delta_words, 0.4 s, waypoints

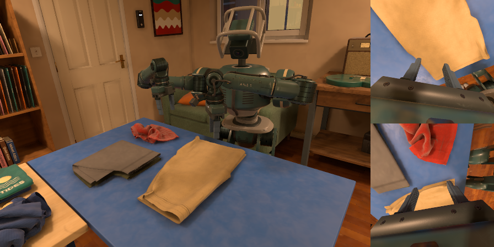R -108 352 1057, 8 99 -6, 62 0 78, 71. L 91 382 837, -2 100 -2, -14 2 99, 55. Base. Camera 1311, -2 37 93, 100 6 0

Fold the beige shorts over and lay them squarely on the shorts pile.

R right 22 down 29 near 79 tipaway 2 cw 1 tipleft 3 L right 7 down 32 near 44 cw 21 tipright 1 open 5 B500500500
